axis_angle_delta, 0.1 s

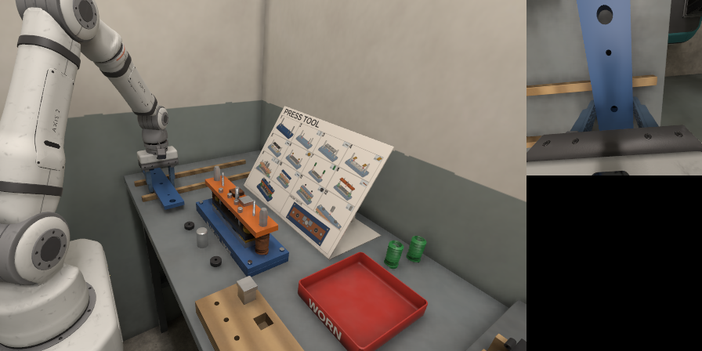R 367 361 22, 0 0 -100, -100 -1 0, 58. Base. Camera 187 -529 490, 48 76 -44, 85 -52 4

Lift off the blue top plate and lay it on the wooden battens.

position: -0.1 -0.1 -0.5; rotation: 0.37 -0.72 -0.58 0.1; gripper: 7.4
base: 0.0 0.0 0.0
